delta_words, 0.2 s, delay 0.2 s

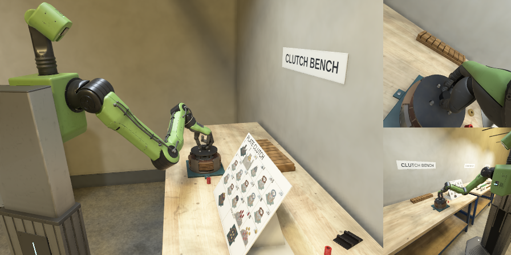R 37 526 1271, 3 100 3, 100 -3 3, 14, tips 15 30 124, 24 59 126, 6 60 125, -10 43 56. Base. Camera 646, -2 32 95, 100 5 0

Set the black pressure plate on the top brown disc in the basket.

R down 10 near 1 tipaway 0 close 14t503513496i498490496m500495498r500500500 B500500500
